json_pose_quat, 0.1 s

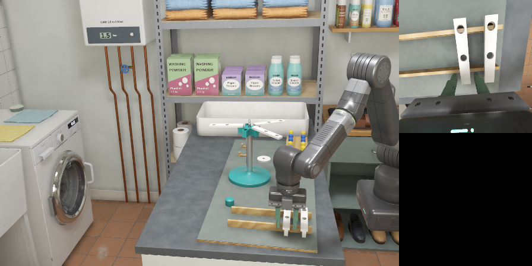R 476 356 46, 0 0 -100, -100 7 0, 40. Base. Camera 544 1570 819, 15 -92 -36, -99 -14 -4
{"arm": {"position": [0.476, 0.356, 0.046], "rotation": [0.001, -0.680, 0.733, -0.002], "gripper": 0.040}, "base": [0.000, 0.000, 0.000]}

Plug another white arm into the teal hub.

{"arm": {"position": [0.476, 0.355, 0.044], "rotation": [0.002, -0.681, 0.732, -0.002]}}
